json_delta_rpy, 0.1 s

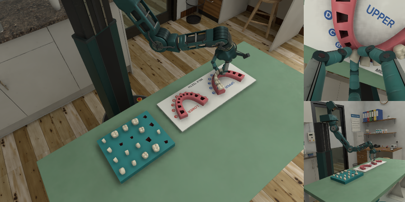R 536 194 50, 0 0 -100, -39 -92 0, 14, tips 0 -14 152, 14 8 152, -13 8 152. Base. Camera 702 -605 776, -39 48 -78, 83 56 -7

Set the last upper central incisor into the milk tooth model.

{"arm": {"grip": 0.00, "thumb": {"thumb_x": 0.0, "thumb_y": -1.5, "thumb_z": 0.4}, "index": {"index_x": 2.1, "index_y": 0.5, "index_z": 1.2}, "middle": {"middle_x": -1.8, "middle_y": 1.9, "middle_z": 1.4}}}
